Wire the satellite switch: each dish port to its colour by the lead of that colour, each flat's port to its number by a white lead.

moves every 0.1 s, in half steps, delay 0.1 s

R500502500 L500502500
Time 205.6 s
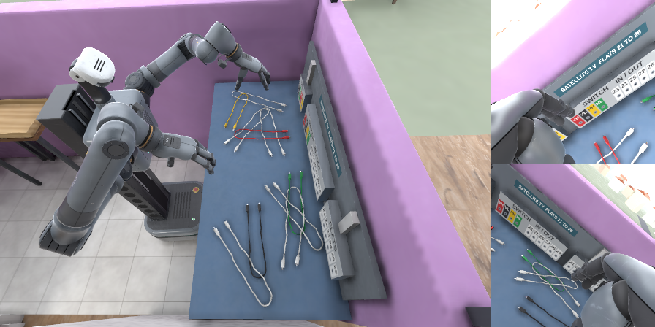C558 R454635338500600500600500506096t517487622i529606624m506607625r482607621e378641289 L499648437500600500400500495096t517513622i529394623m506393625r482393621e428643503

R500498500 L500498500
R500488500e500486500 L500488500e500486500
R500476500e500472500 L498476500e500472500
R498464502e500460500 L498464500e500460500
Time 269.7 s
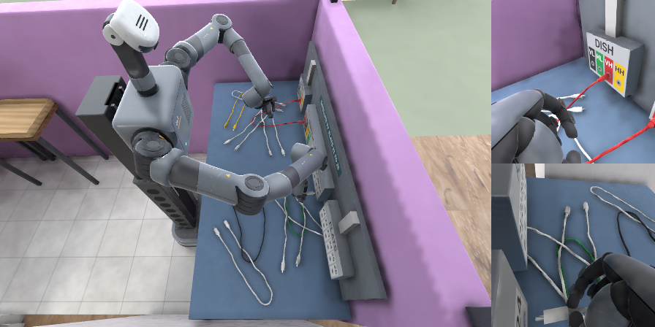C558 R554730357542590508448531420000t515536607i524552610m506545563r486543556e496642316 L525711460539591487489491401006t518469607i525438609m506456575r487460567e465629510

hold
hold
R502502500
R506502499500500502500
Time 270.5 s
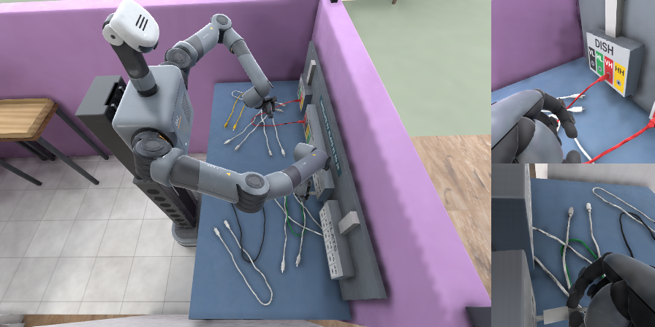C558 R557730356541591508448531420000t515536607i524552610m506545563r486543556e496642317 L525711460539591487489491401006t518469607i525438609m506456575r487460567e465629510

R510502500i499491494
R512502500t504510496i499489493
Rt504511495i499488492
Rt505512494i499487491
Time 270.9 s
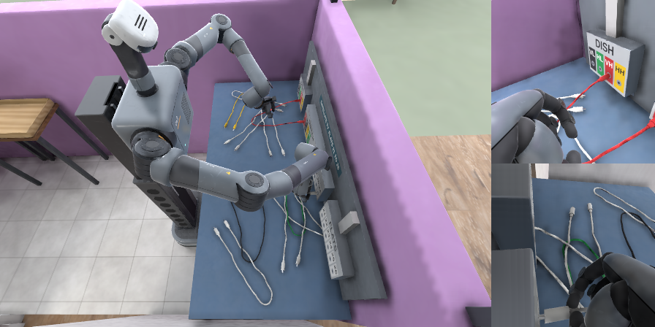C558 R558730357541591508448531420000t514536607i524552610m506545563r486543556e497642318 L525711460540591487489491401006t518469607i525438609m506456575r487460567e465629510

Rt505513494i499485490
Rt505515493i499484489
R508502501
R510502502
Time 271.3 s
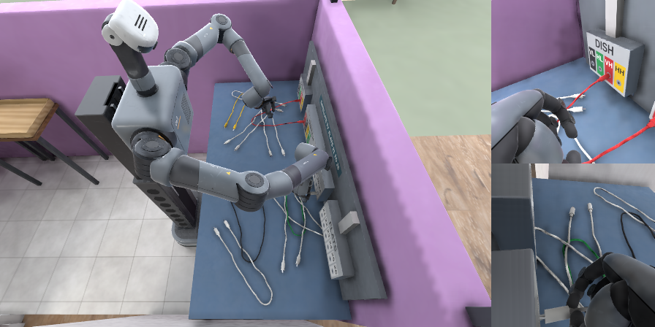C558 R558730356542591508448531420000t514538607i524552610m506545563r486543556e497642318 L525711460540591487489491401006t518469607i525438609m506456575r487460567e465629510

R513500505i499484488
R515500505
R517500505
R520500504
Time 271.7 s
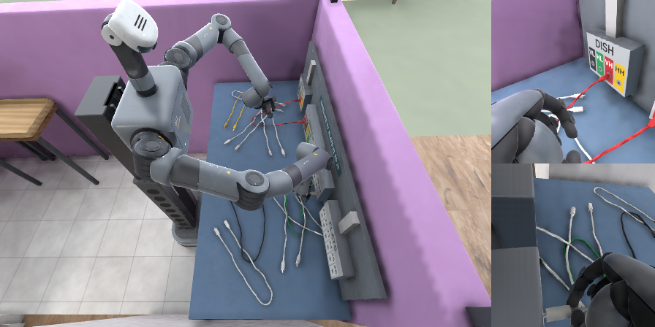C558 R558730357541591508448531420000t513539606i524553610m506545563r486543556e497643319 L524711459540591487489491401006t518469607i525438609m506456575r487460567e465629510

R522500504
R522500504
R519502506
R519500508
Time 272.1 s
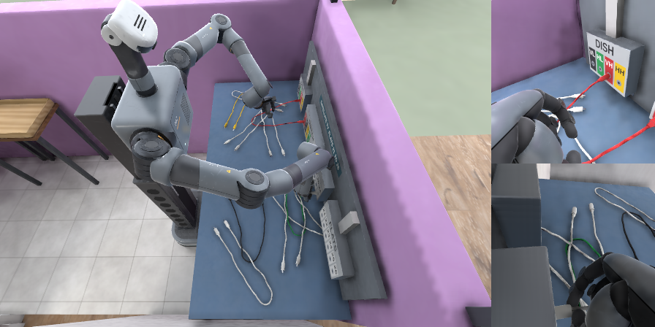C558 R560730357541591508448530420000t513539606i524553610m506545563r486543556e497643320 L524711459540591487489491401006t518469607i525438609m506456575r487460567e465629510

R517502509
R509502506
R500504502
R492504501
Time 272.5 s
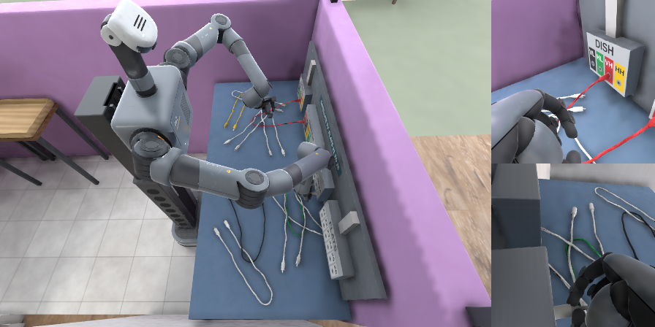C558 R560730357542591508448531420000t513540606i525554610m506545563r486543556e497643321 L525711459540591487489491401006t518469607i525438609m506456575r487460567e465629510

R486504499
R486502499
hold
R490502500
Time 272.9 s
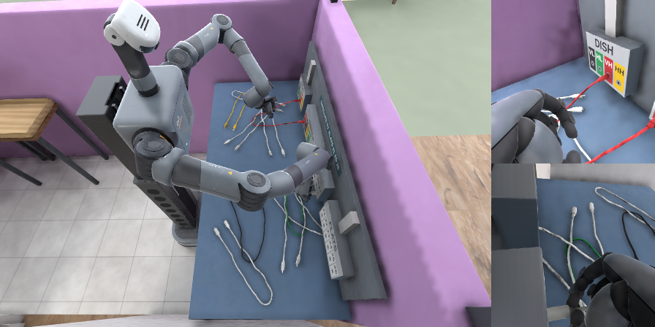C558 R559730357542590508448531420000t514538607i524552610m506545563r486543556e497642318 L525711460539591488489491401006t518469607i525438609m506456575r487460567e465629510

L498500500
hold
R494502501t504509495i499490491m500499502r500499503
R496502501t503500499i500501497m500498507r500499505
R495500503t503494501i501509499m500499507r500497507
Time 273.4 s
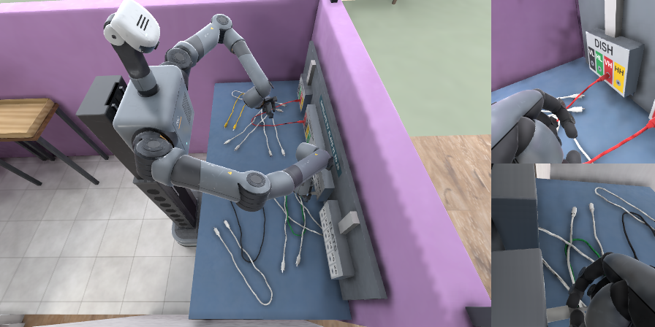C558 R559730357542591508448531420000t514538607i524552610m506545564r486542557e497642318 L525711460539591487489491401006t518469607i525438609m506456575r487460567e465629510

R493494503t503493501i501510500m500500506r500498507 L498502502
R486478501t502493501i501509501m500501506r500500506
R473464501500496500500t500497500i500503500r500501503
R460468507496474499500
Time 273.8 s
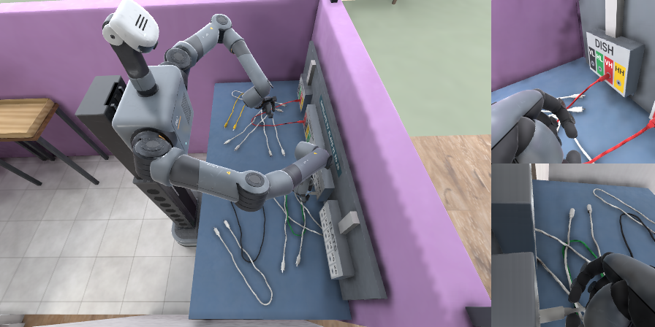C558 R557727357542591508448531420006t517531608i525562609m506544573r487540565e497641317 L525711460539591487489491401006t518469607i525438609m506456575r487460567e465629510

R453480514492452501500t500501500
R458494519490438500500
R470504519488434500500
R478512518488434498500 L500502500
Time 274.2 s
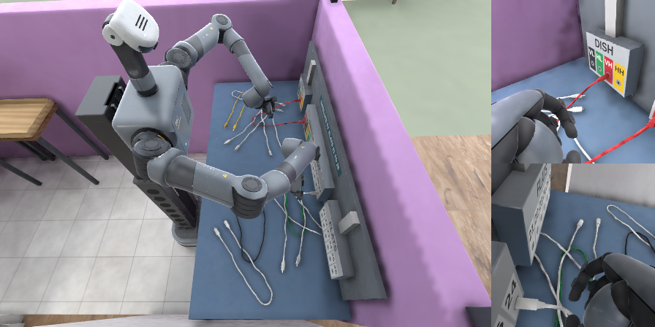C558 R548722360538591516476527407006t517530608i525563609m506544575r487541566e495634310 L525711460539591487489491401006t518469607i525438609m506456575r487460567e465629510

R482518521491432496500
R486518522491432494500
R486520520491432494500
R488522520491432492500
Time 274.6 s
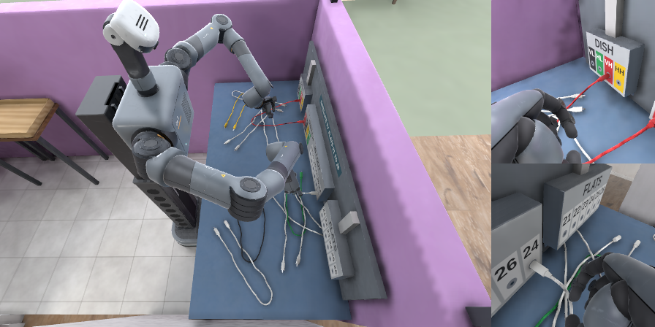C558 R543725365530592527525519405006t517530608i525563609m506544575r487541566e494631307 L525711460539591487489491401006t518469607i525438609m506456575r487460567e465629510

R490526521492432490500
R492528523494432489500e497488493
R494530519496436491500e496492491
R495530515497450493500e496502491
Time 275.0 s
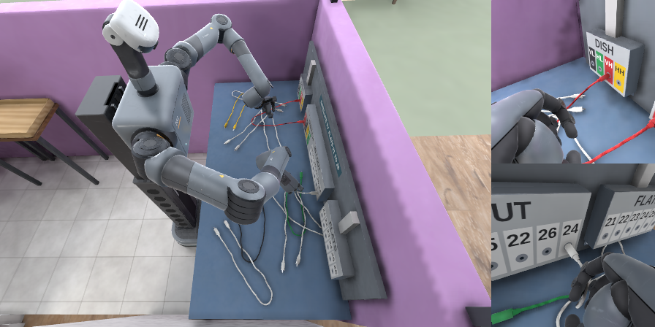C558 R540730370520592535570511430006t517531608i525563609m506544575r487541566e493628305 L525711460539591487489491401006t518469607i525438609m506456575r487460567e465629510

R496528511499468494500e499510494
R499518506501484496500e502504500
hold
hold
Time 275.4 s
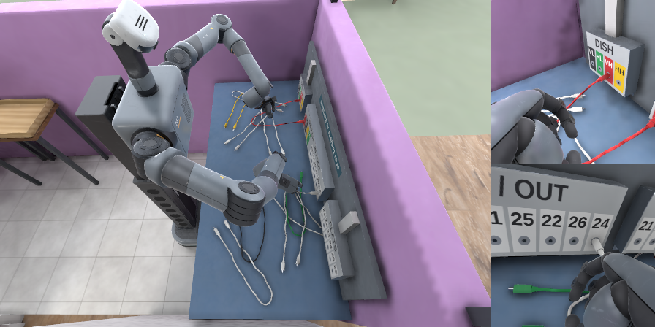C558 R539735372514591538587507451006t517531608i525563609m506544575r487541566e492630304 L525711460539591487489491401006t518469607i525438609m506456575r487460567e465629510

hold
R495514517500498500500
R490530533500496500500
R490546533500494500500
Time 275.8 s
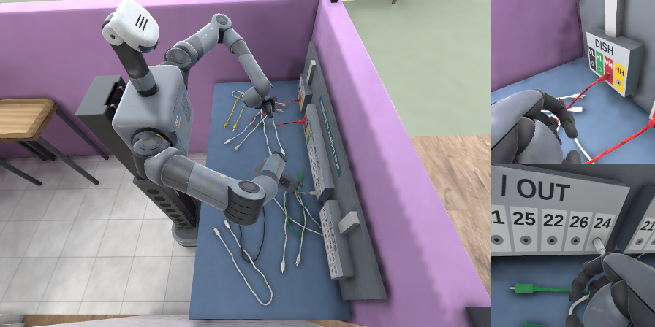C558 R539736374514591539587507452006t517531608i525563609m506544575r487541566e493630305 L525711460539591487489491401006t518469607i525438609m506456575r487460567e465629510

R494550523
R496542511
R498526502500500500500
R500512498
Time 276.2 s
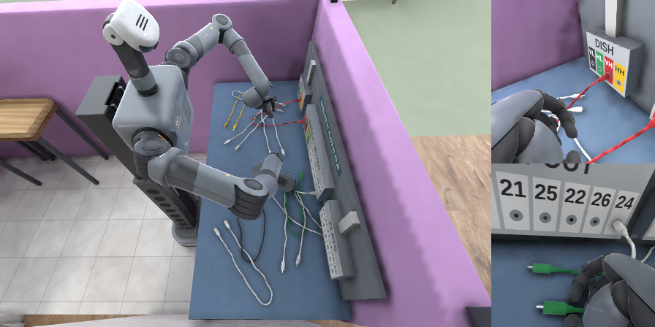C558 R537745379513591539589507454006t517531608i525563609m506544575r487541566e495638311 L525711460539591487489491401006t518469607i525438609m506456575r487460567e465629510

hold
Rr500500501
hold
Rm500499500
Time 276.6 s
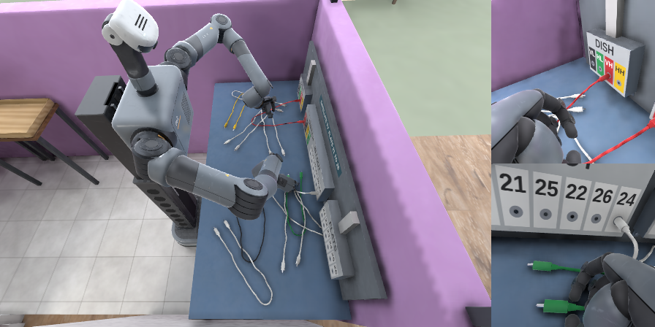C558 R537746379513591539589507454006t517531608i525563609m506544575r487540566e495639311 L525711460540591487489491401006t518469607i525438609m506456575r487460567e465629510

Rt500502500i500497500r500500501
R498508500t500504500i500495500
R500510500i500495500
R500510498t500503500i500495500
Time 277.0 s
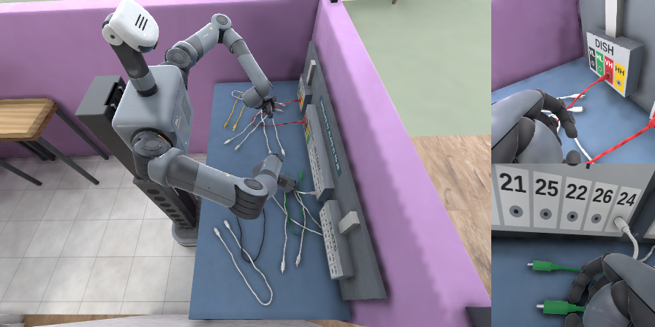C558 R537746379513591539589507454003t518532608i525560609m506543575r487540566e495639311 L525711460540591487489491401006t518469607i525438609m506456575r487460567e465629510

Rt500502500i500495500
Rt500502500i500497500
Rt500501499i500497498
Rt500508497i499491495m500500498r500500498
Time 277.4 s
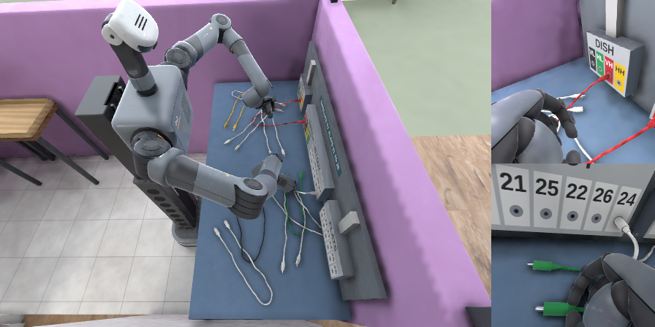C558 R537746379513591538589507454000t518535607i525555610m506543575r487540566e495639311 L525711460540591487489491401006t518469607i525438609m506456575r487460567e465629510

Rt501513493i499487491m500500497r500500497
R498510500t502515493i499486491m500500497r500500497
Rm500500497r500500497
Rm500500497r500500497
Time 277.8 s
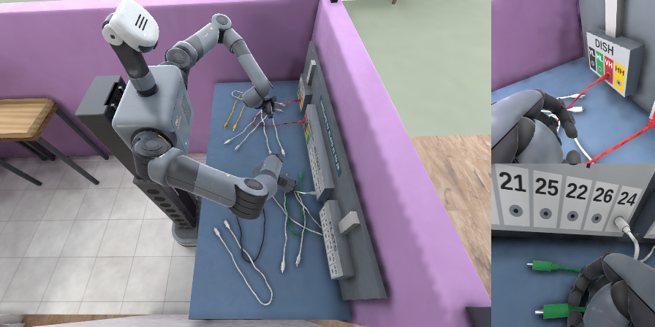C558 R538747379513591538589507454000t517536606i524553608m506543572r487541564e495639311 L525711460539591487489491401006t518469607i525438609m506456575r487460567e465629510

Rm500500497
Rm500500497r500500497
hold
Rm500500497r500500497
hold
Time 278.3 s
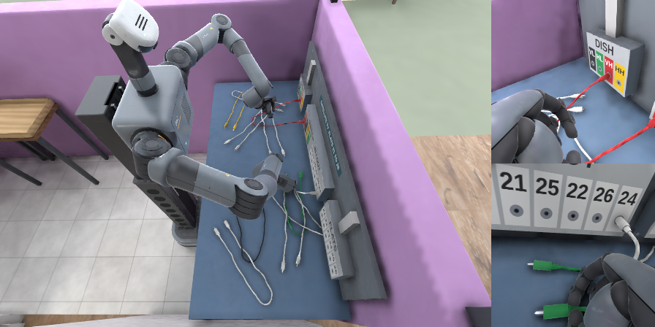C558 R538747379513591539589507455000t516537606i524553608m506543568r487541560e495639311 L525711460540591487489491401006t518469607i525438609m506456575r487460567e465629510

Rm500500497r500501497
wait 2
Rm500501499r500501499
R498504498
R498494498
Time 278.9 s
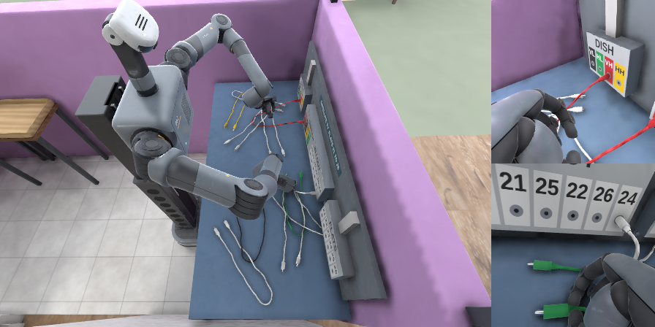C558 R537747379513591539589507454000t516537606i524553608m506544564r486543557e495639311 L525711460540591487489491401006t518469607i525438609m506456575r487460567e465629510

R498476498
R498454498t503511495i499489493
R497440495t502506498i499493496m500501499r500500499
R496436489t502505498i499494497
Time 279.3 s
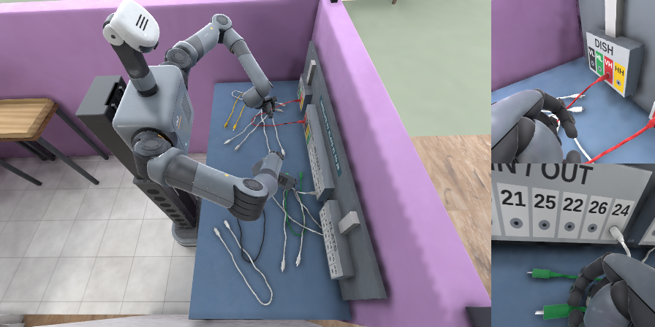C558 R537740379513591539589507454000t516537606i524553608m506544563r486543557e494635309 L525711460539591487489491401006t518469607i525438609m506456575r487460567e465629510

R495438483500498500500t502506498
R492440478t503508497i500492495
R490442476t502506498i499493496
R489442473502498500500t502508497i499492495e473448469
